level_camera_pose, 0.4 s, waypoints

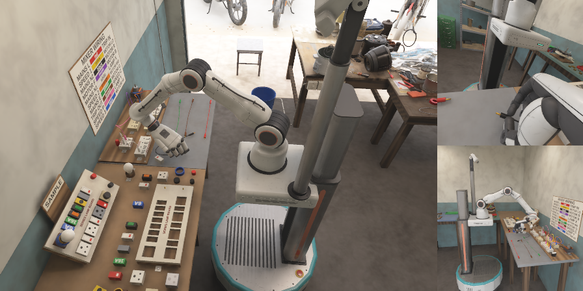R -193 1098 1059, 27 95 16, 72 -9 -69, 0, tips 25 52 155, 26 77 157, 9 62 95, -14 58 86, -31 58 78. Base. Camera 1132, 0 71 71, 100 0 0
R452775515527595516572491431000t500500500i500500500m500500500r500500500l500500500 B500500500

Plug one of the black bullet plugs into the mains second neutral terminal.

R445766517527596512566491426000t501508496i501492496m500501497r500501497l500501497
